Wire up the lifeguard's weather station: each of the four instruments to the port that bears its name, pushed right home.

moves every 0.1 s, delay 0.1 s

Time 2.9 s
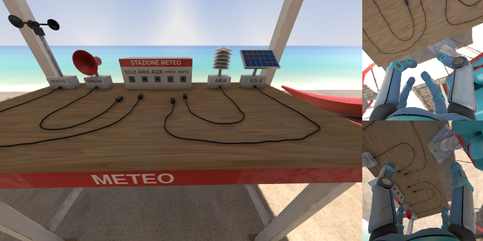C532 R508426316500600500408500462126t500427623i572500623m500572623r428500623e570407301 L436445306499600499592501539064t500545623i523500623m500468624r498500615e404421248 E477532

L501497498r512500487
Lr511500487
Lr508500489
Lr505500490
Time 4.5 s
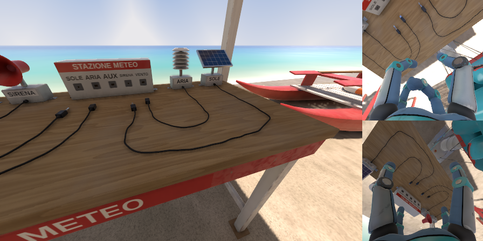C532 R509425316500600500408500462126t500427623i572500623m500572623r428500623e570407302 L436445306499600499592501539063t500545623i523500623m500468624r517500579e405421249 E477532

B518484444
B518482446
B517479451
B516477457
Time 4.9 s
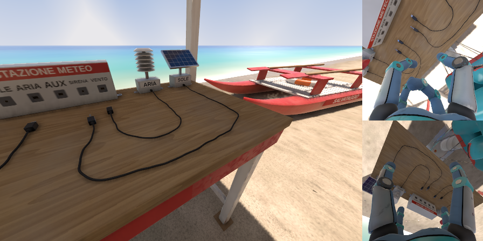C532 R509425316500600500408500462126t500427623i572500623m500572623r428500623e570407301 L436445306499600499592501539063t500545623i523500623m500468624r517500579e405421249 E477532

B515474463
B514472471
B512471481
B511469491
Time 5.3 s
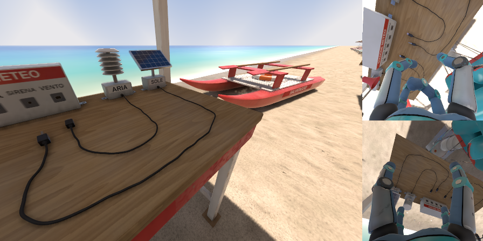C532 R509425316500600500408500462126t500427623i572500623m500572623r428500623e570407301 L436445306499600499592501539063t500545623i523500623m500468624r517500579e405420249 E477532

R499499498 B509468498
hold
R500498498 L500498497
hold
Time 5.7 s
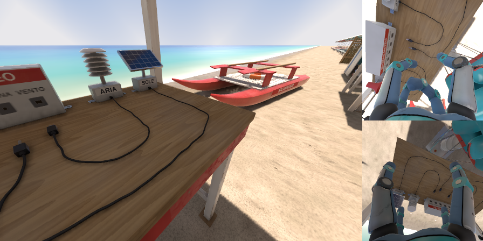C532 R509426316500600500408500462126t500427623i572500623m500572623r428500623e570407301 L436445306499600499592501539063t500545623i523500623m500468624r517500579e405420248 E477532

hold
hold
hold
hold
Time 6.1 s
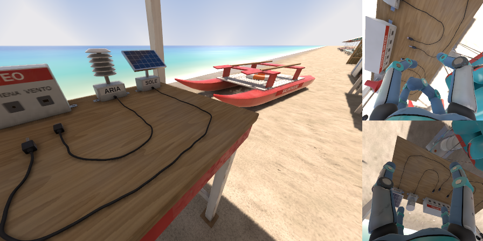C532 R509425316500600500408500462126t500427623i572500623m500572623r428500623e570407301 L436445306499600499592501539063t500545623i523500623m500468624r517500579e405420248 E477532

hold
hold
hold
B500500500 E501500
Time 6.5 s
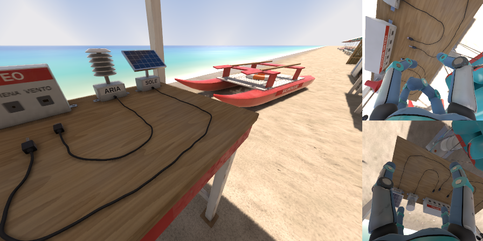C532 R509425316500600500408500462126t500427623i572500623m500572623r428500623e570407301 L436445306499600499592501539063t500545623i523500623m500468624r517500579e405420248 E477532

E514497
E539491
R498499499500499500500 L498498498500499500500 E572484
R495500502 L495500500 E604477
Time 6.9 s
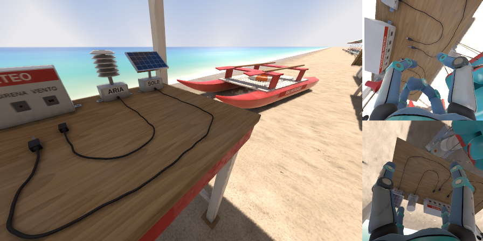C531 R514425315499600500406500467126t500427623i572500623m500572623r428500623e574407298 L441445309499600499594501534063t500545623i523500623m500468624r517500579e406421254 E481531

L498499498 E629471
R502497496 L502497496 E643468
R503498496 L503498498 E645468
R502499499500501500500 L503499501500501500500 E635470
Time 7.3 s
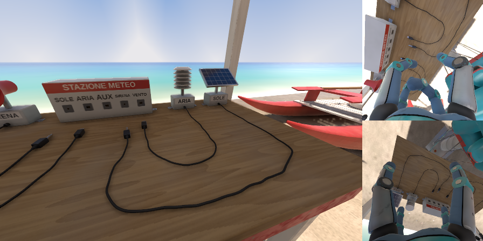C525 R554428298500600500401500516126t500427623i572500623m500572623r428500623e598410253 L487447328499600499599501485063t500545623i523500623m500468624r517500579e429423296 E510525

E613475
E582482
L498498498
hold
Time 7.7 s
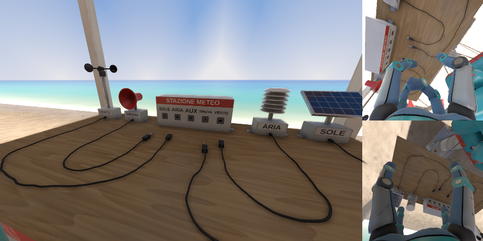C518 R582431262500600500423500564126t500427623i572500623m500572623r428500623e598412200 L539450321499600500578501437063t500545623i523500623m500468624r517500579e474426321 E540518

hold
hold
R499499499
hold
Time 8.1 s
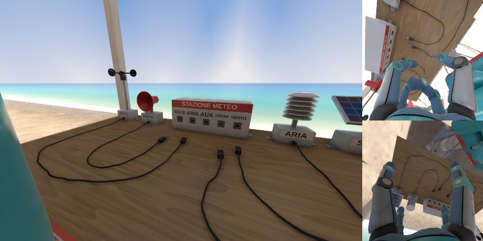C518 R585431256500600500428500569126t500427623i572500623m500572623r428500623e596413193 L546450318499600500573501432063t500545623i523500623m500468624r517500579e480426323 E544517

hold
Li492500501m500511500
Li485500495m500509501
Li483500492m500510501
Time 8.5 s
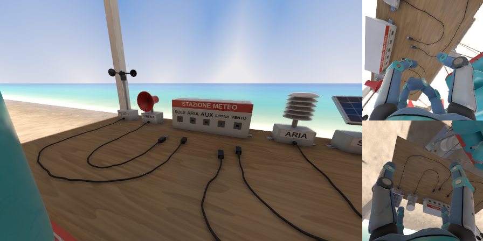C518 R584431256500600500428500569126t500427623i572500623m500572623r428500623e596413193 L546450318499600500573501432063t500545623i523500623m500468624r517500579e481426323 E544517

Li483500491m500511499
Li485500490
Li486500489
Li486500488
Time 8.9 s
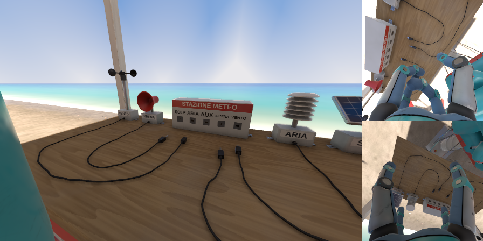C518 R584431255500600500428500569126t500427623i572500623m500572623r428500623e596413193 L546450318499600500573501432049t500545623i502500615m500482624r517500579e481426323 E544517

Li488500487
Li491500489
Li494500490
Li495500491
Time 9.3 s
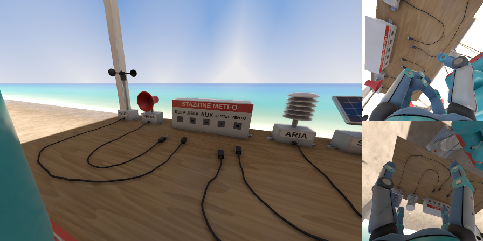C518 R584431255500600500428500569126t500427623i572500623m500572623r428500623e596413193 L546450318499600500573501432046t500545623i489500601m500485623r517500579e481426323 E544517

Li495500491
hold
L500499499
L501501498498500498500
L502503496496500497500
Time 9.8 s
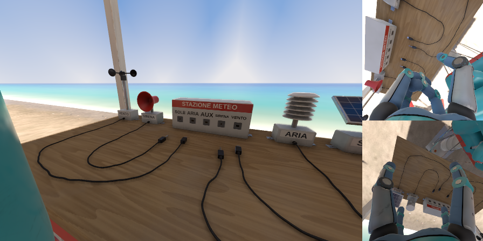C518 R584431256500600500428500569126t500427623i572500623m500572623r428500623e596413193 L546450318499600500573501432046t500545623i489500599m500485623r517500578e481426323 E544517

L504505495494500496500e495502504
L505506493492500494500e493502506
L506507491490499493500e491504508
L507508490487499492500e490506510
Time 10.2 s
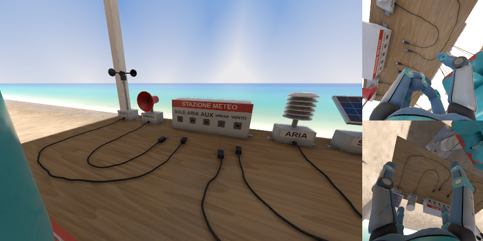C518 R585431255500600500428500569126t500427623i572500623m500572623r428500623e596413193 L548453316505599491573490432046t500545623i489500599m500485623r517500578e478427325 E544517

L508508488485498491500e489507511
L509507486483496490500e486509512
L509505486480494489500e485510513
L509502486478493489500e483510513
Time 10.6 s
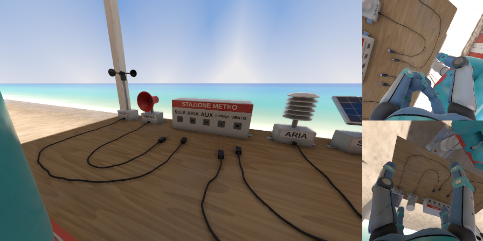C518 R584431256500600500428500569126t500427623i572500623m500572623r428500623e596413193 L552457311517595474572470438046t500545623i489500599m500485623r517500578e474430330 E544517

L509500487476491489500e481511513
L509497489474488489500e479511513
L509494493473485490500e478512513
L509492498472482491500e477514513
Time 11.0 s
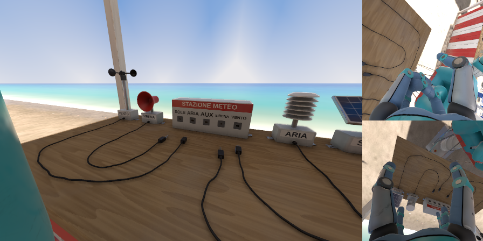C518 R585431255500600500428500569126t500427623i572500623m500572623r428500623e596413193 L557457304539573444571437467046t500545623i489500599m500485623r517500578e466435335 E544517

L509491505470480492500e475515512
L508492514469477493500e474513510
L507494523469474496500e473511508
L505498532469471498500e473512507
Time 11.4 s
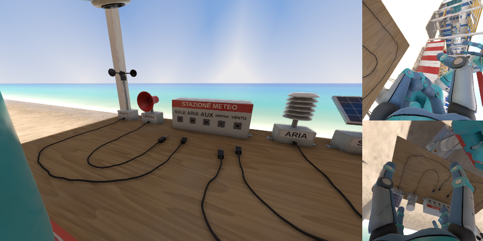C518 R585431256500600500428500569126t500427623i572500623m500572623r428500623e596413193 L562454306566539435564426520046t500545623i489500599m500485623r517500578e455440340 E544517

L502505540469469500500e472515507
L497514547469467503500e471514505
L491523552470466506500e471512503
L484533554472465508500e472510501
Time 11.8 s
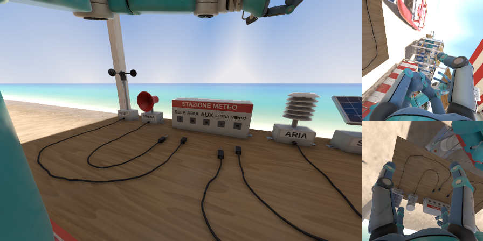C518 R584431255500600500428500569126t500427623i572500623m500572623r428500623e596413193 L564455321588516455545444570046t500545623i489500599m500485623r517500578e443446343 E544517

L476542553474465510500
L468550549475466513500
L460555544476466515500
L452559536477467517500e475505495
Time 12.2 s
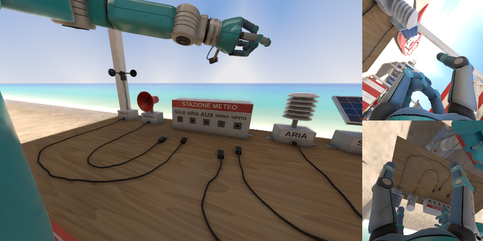C518 R584431256500600500428500569126t500427623i572500623m500572623r428500623e596413193 L554474348598521504498489599046t500545623i489500599m500485623r517500578e431451343 E544517

L446560527479469519500e476506495
L442559518481472520500e478506495
L440556510483474520500
L439551502484476520500
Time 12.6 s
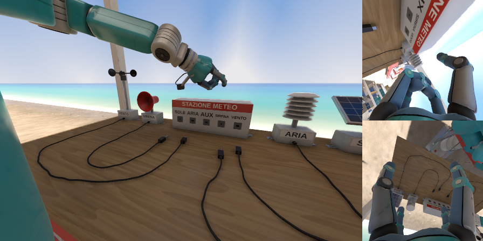C518 R584431255500600500428500569126t500427623i572500623m500572623r428500623e596412193 L534498360581548533457512589046t500545623i489500599m500485623r517500578e420453340 E544517

L440544495485479520500
L443537491487481519500
L449530488489484517500
L455524486490487515500
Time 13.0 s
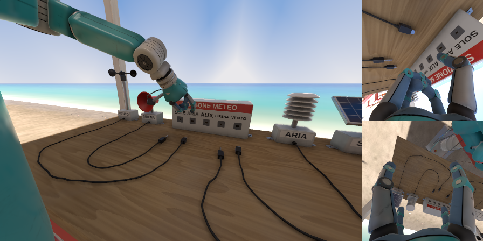C518 R584432256500600500428500569126t500427623i572500623m500572623r428500623e596413193 L507521361549577541426513565046t500545623i489500599m500485623r517500578e413454337 E544517

L461518486492490513500
L469513488494492511500
L477508490495494508500
L485505493497496505500
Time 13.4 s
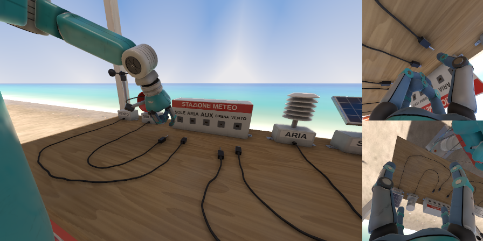C518 R584431255500600500428500569126t500427623i572500623m500572623r428500623e596413193 L487532354522591535412503548046t500545623i489500599m500485623r517500578e409454335 E544517

L492502496
hold
L500498500
hold
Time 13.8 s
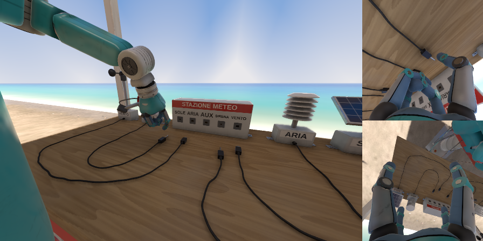C518 R584431255500600500428500569126t500427623i572500623m500572623r428500623e596413193 L482534352517593534410500545046t500545623i489500599m500485623r517500578e407454335 E544517

hold
hold
L500504501
L501511504499500500500
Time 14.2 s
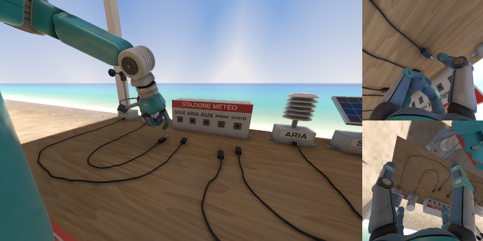C518 R584431255500600500428500569126t500427623i572500623m500572623r428500623e596413193 L482534352517593534410500545046t500545623i489500599m500485623r517500578e408454335 E544517

L501520507
L502526508
L502525506500499500500
L501520503
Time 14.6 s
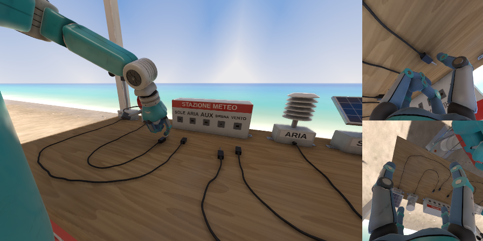C518 R584431256500600500428500569126t500427623i572500623m500572623r428500623e596413193 L483542355517593533411500545046t500545623i489500599m500485623r517500578e411457337 E544517

L500514501
L500509501
L500504500
hold
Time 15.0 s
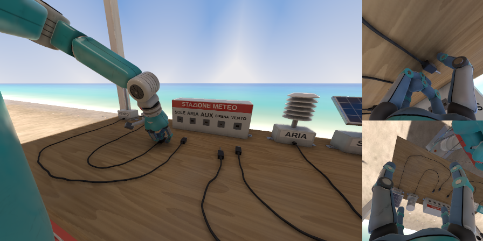C518 R584431255500600500428500569126t500427623i572500623m500572623r428500623e596413193 L483550356516593533410500544046t500545623i489500599m500485623r517500578e414461339 E544517

hold
hold
Lt500486500m500512497
Lt500485504
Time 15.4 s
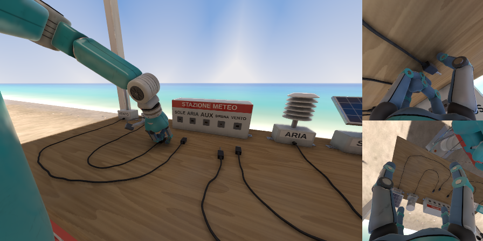C518 R584431255500600500428500569126t500427623i572500623m500572623r428500623e596413193 L483550356516593533410500544046t500545623i489500599m500485623r517500578e414461340 E544517

Lt500486504m500512496
Lt500484501
Lt500479497
Lt500477495m500502499
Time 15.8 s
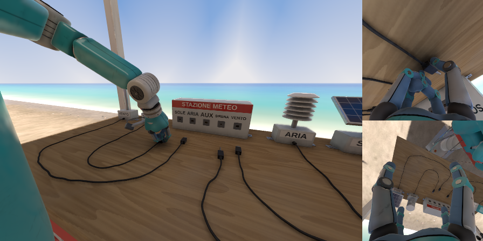C518 R584431255500600500428500569126t500427623i572500623m500572623r428500623e596413193 L483550356516593533410500544016t500528627i489500599m500497620r517500578e414461340 E544517

Lt500477492m500505497
Lm500511494
Lt500482492m500516490
hold
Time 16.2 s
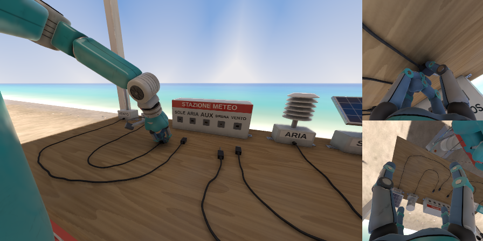C518 R584431255500600500428500569126t500427623i572500623m500572623r428500623e596413193 L483550356516593533410500544012t500518627i489500599m500492622r517500578e414461340 E544517

hold
hold
L500494500
L500485500
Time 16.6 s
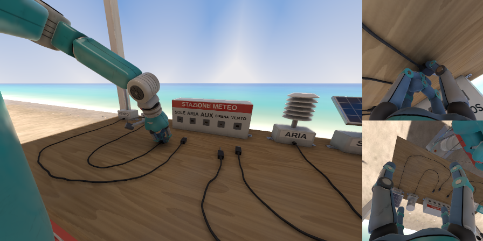C518 R584431255500600500428500569126t500427623i572500623m500572623r428500623e596413193 L483550356516593533410500544012t500518627i489500599m500492622r517500578e414461340 E544517

L502471499
L507462498500500501500
L521466496501499502500
L535475495501498502500
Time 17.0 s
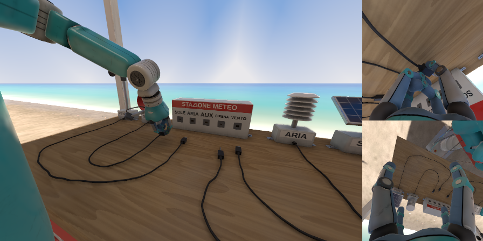C518 R584431255500600500428500569126t500427623i572500623m500572623r428500623e596413193 L485539356516593533410500544012t500517627i489500599m500492622r517500578e412457338 E544517

L545486494501497503500
L550495492501496504500
L552499491502496503500
L552499491502497503500
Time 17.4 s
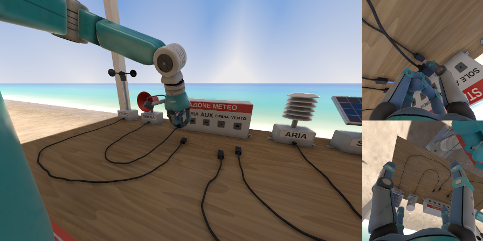C518 R584432256500600500428500569126t500427623i572500623m500572623r428500623e596413193 L503533354510593535408495540012t500517627i489500599m500492622r517500578e430457344 E544517

L551499491502497503500e561503501
L550499492502497503500
L545502496501497502500
L538506501501497502500
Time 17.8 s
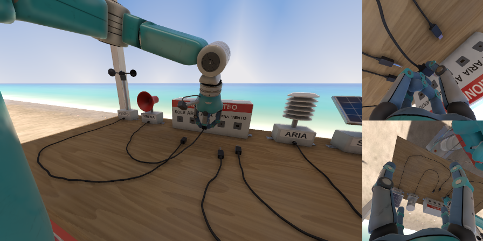C518 R585431255500600500428500569126t500427623i572500623m500572623r428500623e596413193 L526532351503593538407489535011t500517627i489500599m500492622r517500578e457459345 E544517

L526511511
L515513518
L507508517
L504502512
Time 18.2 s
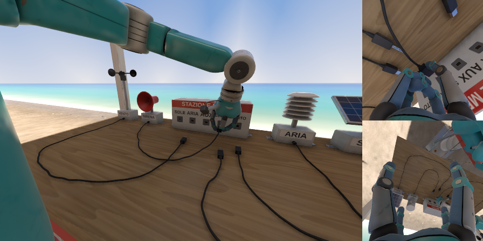C518 R585431256500600500428500569126t500427623i572500623m500572623r428500623e596413193 L538537355500592538406487532011t500517627i489500599m500492622r517500578e470465343 E544517

L502499506
hold
hold
hold
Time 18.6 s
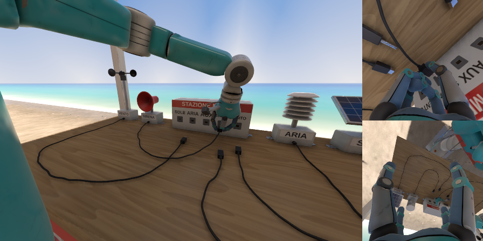C518 R584431255500600500428500569126t500427623i572500623m500572623r428500623e596413193 L539538358501592539406487533011t500517628i489500599m500492622r517500578e470466343 E544517

L500497503499501500500
L502496507499503500500
L503497509
L503498509
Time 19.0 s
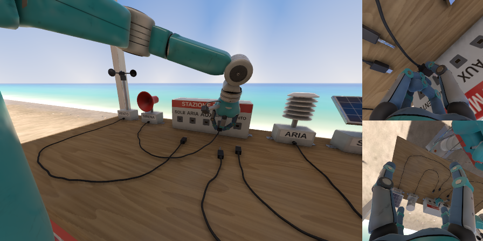C518 R584431255500600500428500569126t500427623i572500623m500572623r428500623e596413193 L540538360501593538407487535011t500517627i489500599m500492622r517500578e470466343 E544517

L503498509
L504498510
L505499511
L505499513
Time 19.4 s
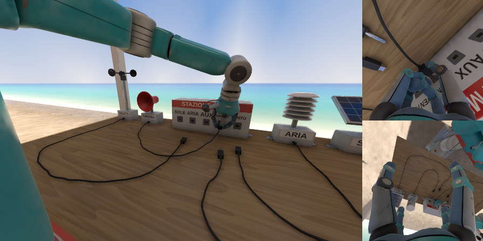C518 R584431255500600500428500569126t500427623i572500623m500572623r428500623e596413193 L542537364502593537407488535011t500517627i489500599m500492622r517500578e471467343 E544517

L505499513500500500500
L505498513
L502499507
L500499501
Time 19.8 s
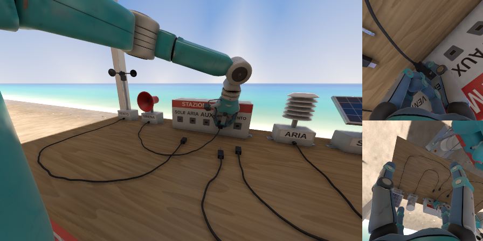C517 R584431255500600500428500569126t500427623i572500623m500572623r428500623e596413193 L543537369501593537407487535011t500517627i489500599m500492622r517500578e474468342 E544517

hold
L500499500
hold
hold
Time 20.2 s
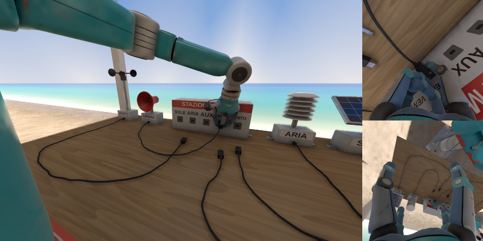C518 R584431255500600500428500569126t500427623i572500623m500572623r428500623e596413193 L543537369501593537407487535011t500517627i489500599m500492622r517500578e473468342 E544517

Lt500508498m500492500
Lt500512498
Lt500513498m500492500
Lt500514498m500493500
